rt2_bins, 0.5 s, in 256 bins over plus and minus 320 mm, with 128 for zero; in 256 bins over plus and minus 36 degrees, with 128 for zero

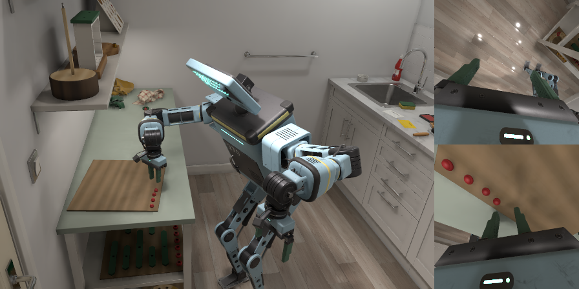R 485 -139 63, -1 -1 -100, 33 -94 1, 32. L 428 579 214, 0 0 -100, 0 -100 0, 110. Base. Camera 1034 1158 977, -50 -73 -47, -84 55 4

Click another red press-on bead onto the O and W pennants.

0 130 137 122 128 127 133 180 128 128 128 128 128 128 0 128 128 128
